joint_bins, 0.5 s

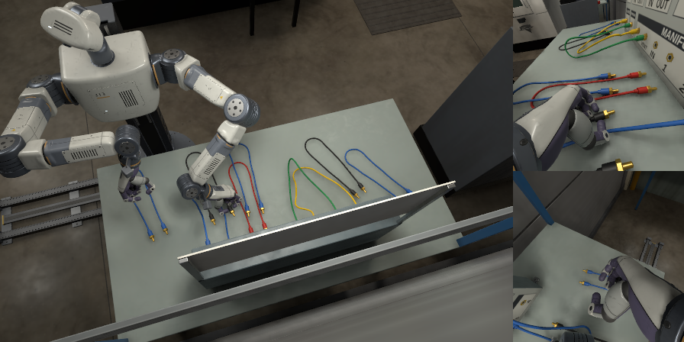R joints 114 11 -92 99 -91 99 1, 517 34 214, 39 43 -81, 13 -90 -41, 14, tips 17 27 106, 18 68 108, 6 44 75, -10 40 66, -21 39 60. L joints 104 34 -129 103 -112 93 6, 565 300 -3, 44 12 -89, 29 -96 1, 9, tips 19 -29 107, 18 -63 108, 6 -43 74, -10 -40 66, -21 -39 59. Torso joints 652. Base. Camera 980 251 1350, -37 13 -92, 27 96 2

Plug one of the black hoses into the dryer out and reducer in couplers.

128 128 128 128 128 128 128 38 128 128 128 128 128 128 128 128 128 128 128 128 128 128 128 128 128 128 128 128 128 128 5 129 126 127 129 134 127 128 128 128 128 128 128 128 128 128 128 128 128 128
